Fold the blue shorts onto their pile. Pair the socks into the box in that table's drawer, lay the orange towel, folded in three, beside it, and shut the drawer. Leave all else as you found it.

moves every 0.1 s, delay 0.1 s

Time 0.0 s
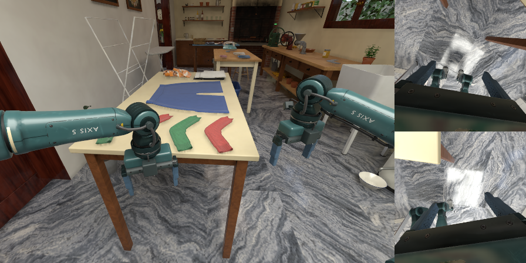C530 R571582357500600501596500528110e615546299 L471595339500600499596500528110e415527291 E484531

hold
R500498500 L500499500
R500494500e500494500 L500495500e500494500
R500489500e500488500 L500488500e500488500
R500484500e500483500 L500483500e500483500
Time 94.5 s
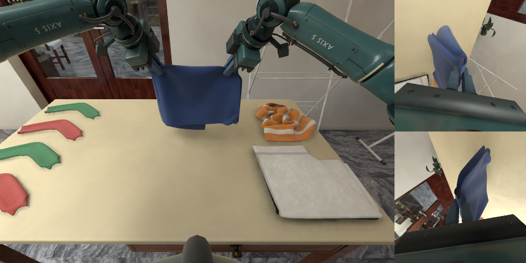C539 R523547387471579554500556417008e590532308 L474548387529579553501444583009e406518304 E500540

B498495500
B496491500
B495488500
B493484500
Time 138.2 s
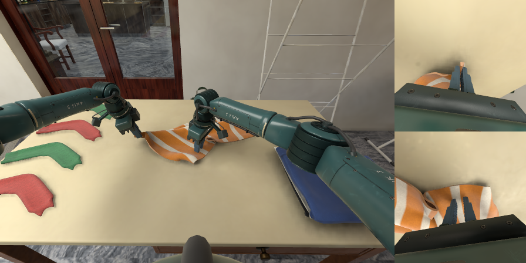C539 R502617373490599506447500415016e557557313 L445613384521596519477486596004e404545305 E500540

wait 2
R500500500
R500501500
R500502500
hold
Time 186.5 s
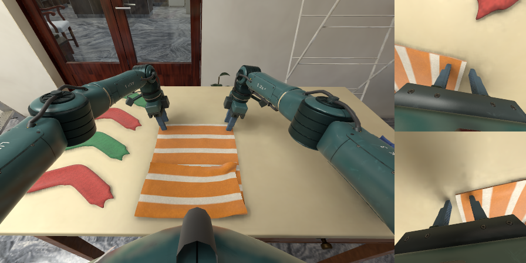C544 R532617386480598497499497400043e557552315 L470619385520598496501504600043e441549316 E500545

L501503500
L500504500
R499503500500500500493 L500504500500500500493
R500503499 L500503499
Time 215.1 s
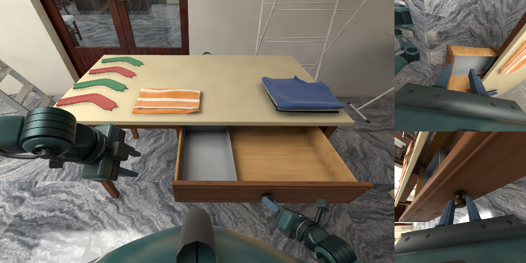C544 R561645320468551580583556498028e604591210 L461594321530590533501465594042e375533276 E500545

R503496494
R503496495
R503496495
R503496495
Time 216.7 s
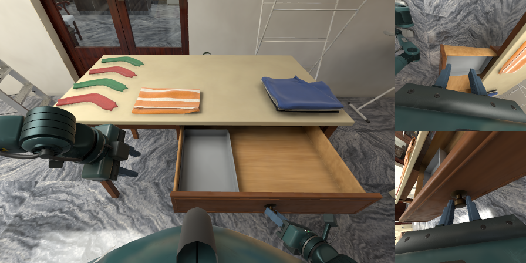C544 R561645311468551580583556498028e602587201 L461594321530590533500465594042e375533276 E500545

R500500500500500500500
hold
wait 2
R500500500500500500528
hold
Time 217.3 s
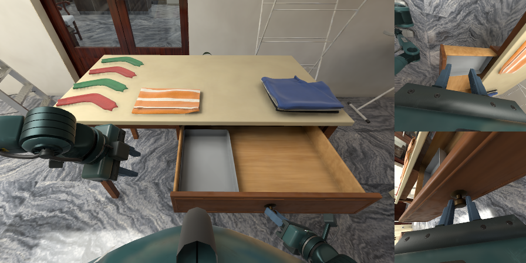C544 R561645311468551580583556498029e602587201 L461594321530590533501465594042e375533277 E500545

hold
hold
hold
hold
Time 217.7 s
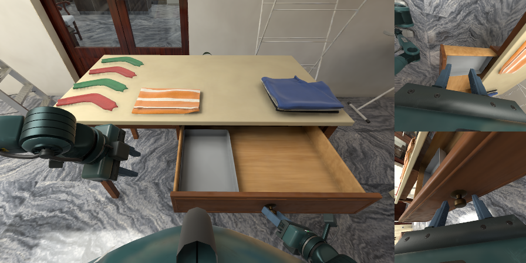C544 R561645311468551580583556498056e602587201 L461594321530590533501465594042e375533277 E500545

R501498498501500500487
R503494494501501500500
R506490488501501500493
R507488482
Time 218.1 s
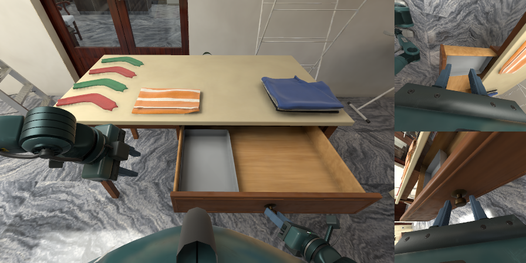C544 R562643309468550581583556498043e602586200 L461594321530590533501465594042e375533277 E500545

R510486483499499500507
R515483489495497499500e521474498
R520478496491495497497e533467510
R524476500489493496500
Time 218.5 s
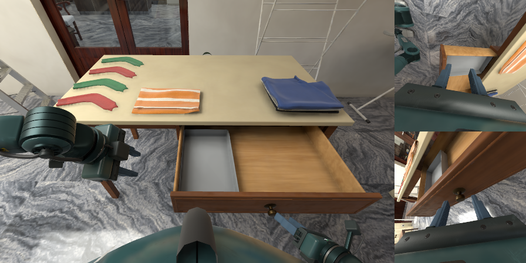C544 R569635303466556576584554498049e612573197 L461594321530590533501465594042e375533277 E500545

R526474501488493495497
R526474503488493495500e532453525
R524475503489494496497e511476507
R520475503489493496500e503491500
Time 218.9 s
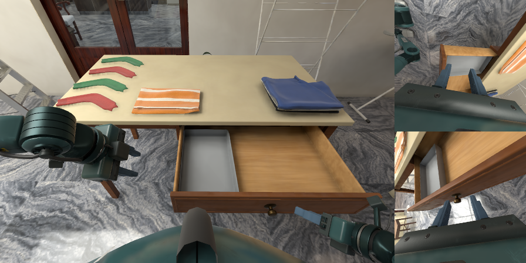C544 R580624304464570561588548497043e625555206 L461594321530590533500465594042e375533276 E500545

R514475504489493496500e502500504
R508475509489493495500e505506514
R503477514490495494500e507510525
R501478524490496493500e513506542
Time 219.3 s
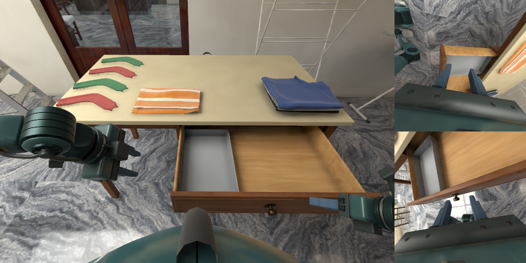C544 R584615306463580547591542499043e626555208 L461594321530590533500465594042e375533277 E500545

R501479533491497492500e519488558
R501481537491497493500
R500481536491497493500
R498479533493497493500
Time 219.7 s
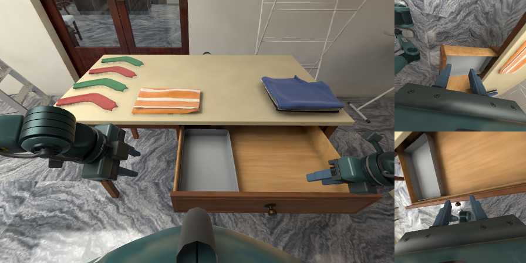C544 R584605320470589534595532498043e633549231 L461594321530590533501465594042e374533277 E500545

R495479529496498493500
R490480527497499493500
R485480528497500493500
R481480527497500494500
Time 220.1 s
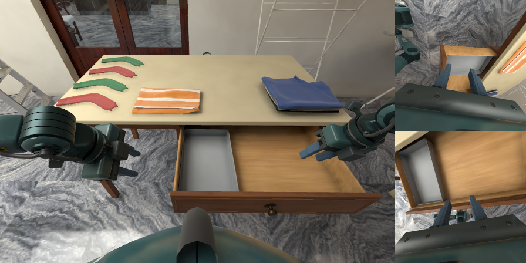C544 R581595334481595526598521498043e630520260 L461594321530590533501465594042e375533277 E500545

R479480526497499494500
R480483522497499494500
R482486517498499495500
R486489513499499497500
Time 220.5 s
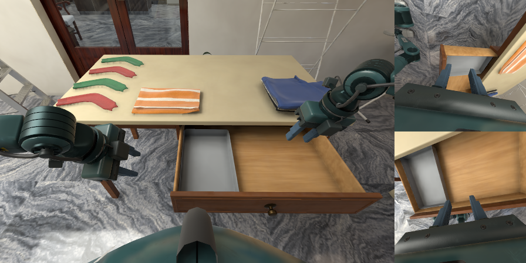C544 R572588343489597522599512498043e620508275 L461594321530590533501465594042e375533277 E500545

R491493508499500498500
R495496504
hold
hold
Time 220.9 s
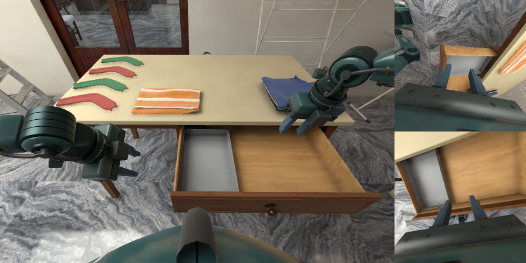C544 R569586345490597521599510498043e617505278 L461594321530590533501465594042e375533277 E500545

hold
hold
hold
R501501500
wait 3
E510496
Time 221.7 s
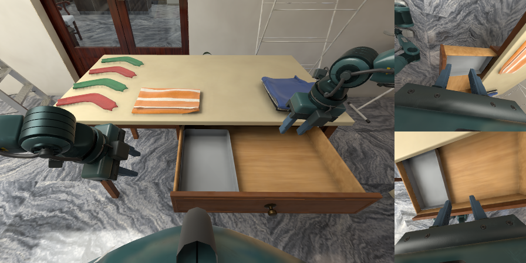C544 R570586345490597521599510498043e617506278 L461594321530590533501465594042e375533277 E500545

E535487
E568475
E600463
E620455
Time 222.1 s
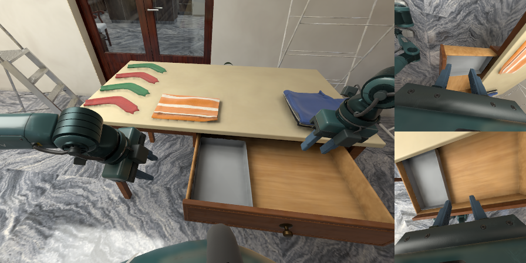C539 R593587326495597523597510476043e624507250 L481595326537590525521465591042e387535302 E513540

E622454
E606460
E573473
hold
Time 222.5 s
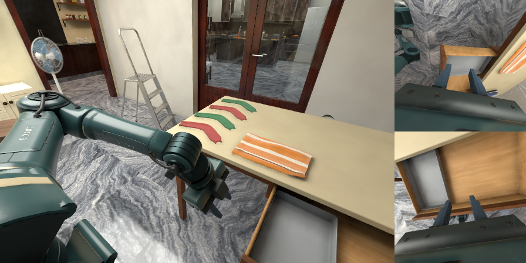C529 R625590272506597522576510435043e618510191 L525598323544590506560465572042e430538343 E540530

hold
hold
hold
hold
hold
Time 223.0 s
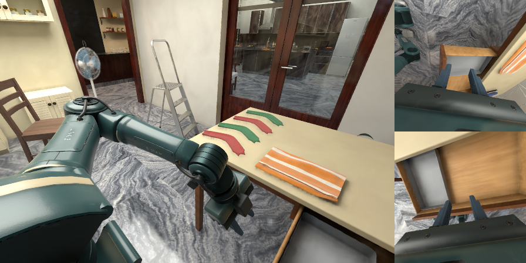C528 R627591265507597522572510431043e616511184 L530599321544590504564465569042e437538347 E543529

hold
E490504
E465514
E431527
E400540
E381548
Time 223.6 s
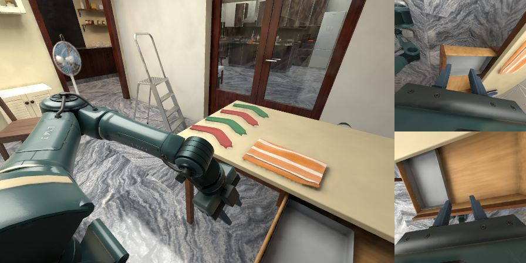C531 R622590280504597523579510440043e621510198 L520598324544590509556465575042e424537339 E536531

E379549
E394542
E427529
hold
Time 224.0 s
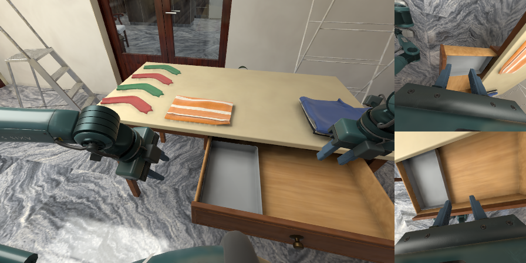C542 R584586334493597522598510485043e622506261 L473594325534590528513465593042e382534293 E508543

hold
hold
hold
hold
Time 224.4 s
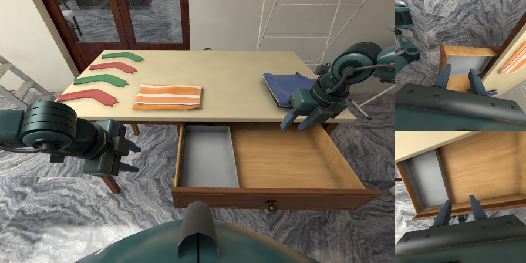C545 R570586345490597521599510498043e617505278 L461593321530590533501465594042e375533277 E500546

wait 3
B500502499
B500504498
B499506497
B499508497
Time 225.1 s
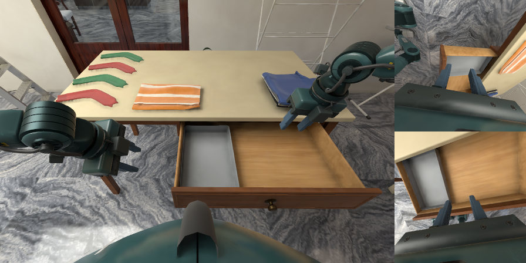C545 R570586345490597521599510498043e617505278 L461593321530590533501465594042e375533277 E500546

R500500499 B499510496
B499512495
B499514494
B499516494
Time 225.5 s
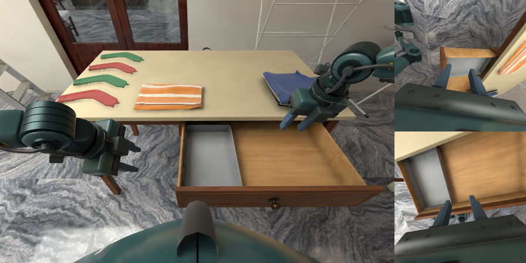C545 R570586345490597521599510498043e617505278 L461593321530590533501465594042e375533277 E500546

B499517493
B499519492
B499521491
B498523491
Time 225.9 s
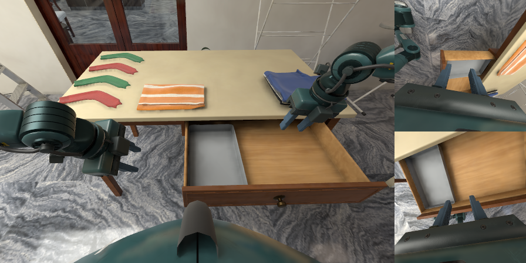C545 R570586345490597521599511498043e617505278 L461593321530590533501465594042e374533277 E500546

B498524490
B498525489
B498527488
B498529488
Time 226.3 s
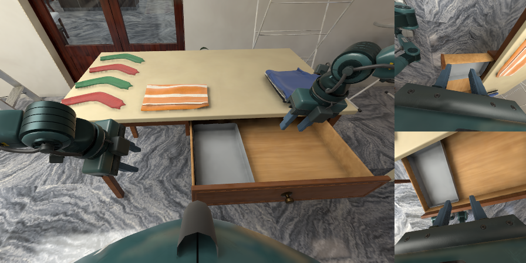C545 R570586345490597521599510498043e617505278 L461593321530590533501465594042e375533277 E500546

B498531488
B498532487
B498533486
B498534486
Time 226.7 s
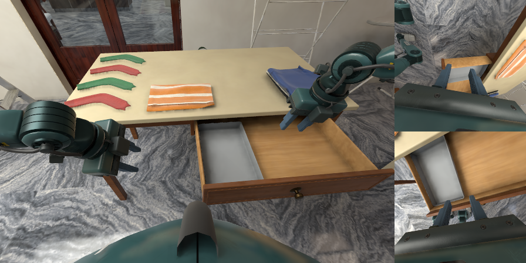C545 R570586345490597521599510498043e617505278 L461593321530590533501465594042e375533277 E500546

B498535486
B498536485
B498538484
B497538484
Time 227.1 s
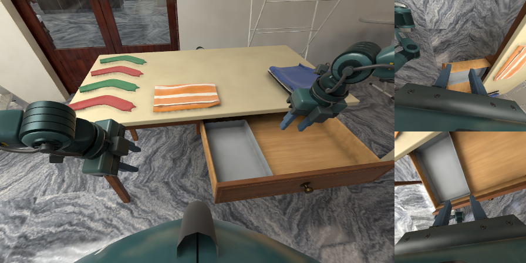C545 R570586345490597521599510498043e617505278 L461593321530590533501465594042e375533277 E500546

B497539484
B497539483
B498539483
B498540483
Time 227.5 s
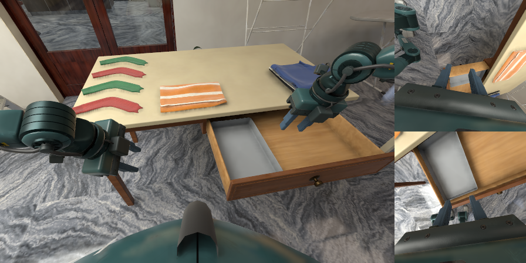C545 R570586345490597521599510498043e617505278 L461593321530590533501465594042e375533277 E500546

B498541484
B497542483
B497542483
B497542482
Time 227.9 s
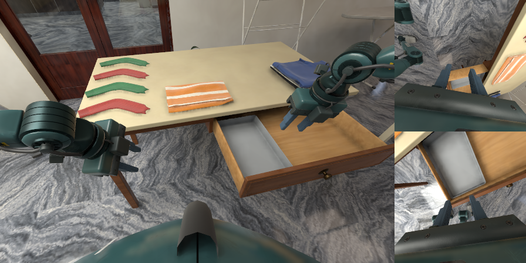C545 R570586345490597521599510498043e617505278 L461593321530590533501465594042e375533277 E500546

B498542483
B498541483
B497542483
B497541483
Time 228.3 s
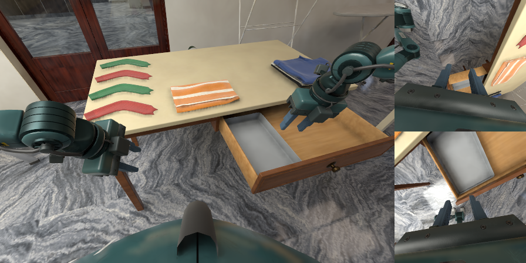C545 R570586345490597521599510498043e617505278 L461593321530590533501465594042e375533277 E500546

B497541483
B498540483
B498540483
B498540483
